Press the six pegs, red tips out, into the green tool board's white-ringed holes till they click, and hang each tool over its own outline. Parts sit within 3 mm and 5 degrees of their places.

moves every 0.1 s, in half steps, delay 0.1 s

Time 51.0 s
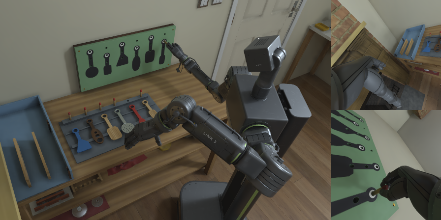C545 R536753643449496586447423464003t513532604i520548605m505548605r491535547l482535543e615769555 L505680389500600500600500500080t513510603i518411604m503410605r489410602l476412586e590658351

hold
R502498503
R499498506t501514495i498492498m500492496r500501500
R495500514i498492497m500492495
R491502519t501515494i498491497
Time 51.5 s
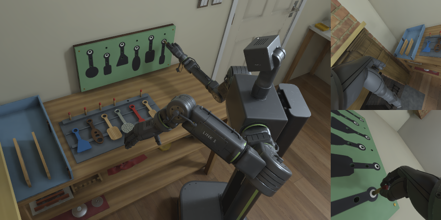C545 R536753644449496586447423464003t513532604i520548605m505548605r491535547l482535543e615769555 L504680389500600500600500500080t513510603i518411604m503410605r489410602l476412586e590658351

R490502520
R491502519
hold
R495504514
hold
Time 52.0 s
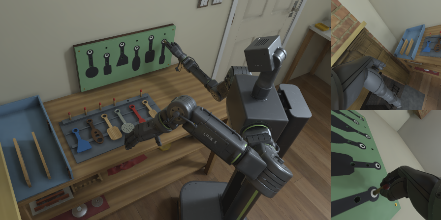C545 R535753645449495586447423464002t513533603i521548605m505547603r492536547l482535543e613768557 L505680388500600500600500500080t513510603i518411604m503410605r489410602l476412586e590658351

hold
Ri497490496m500494498
Rt500510497i498492497m500496499
R501500504t500503499i499497499m500499499
R502498499t500499500i500501500m500501500
R502502499t500499500m500502500
